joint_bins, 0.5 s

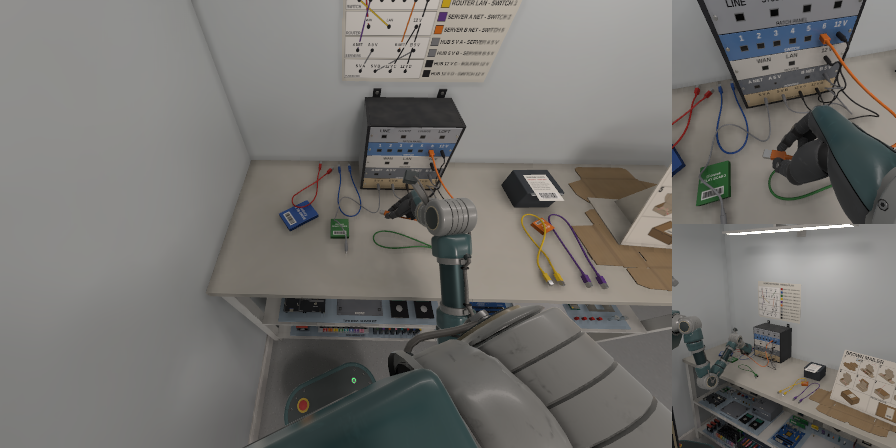R joints -7 13 29 129 22 -84 53, 441 -326 110, 41 43 -81, 59 -80 -13, 2, tips 14 34 124, 16 57 126, 6 45 63, -10 43 55, -22 42 51. Torso joints 722. Base. Camera 118 -31 633, 53 -21 -82, -37 -93 0

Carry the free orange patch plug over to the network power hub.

133 128 114 126 80 126 199 1 128 128 128 128 128 128 128 128 128 128 128 128 128 128 128 128 128 128 128
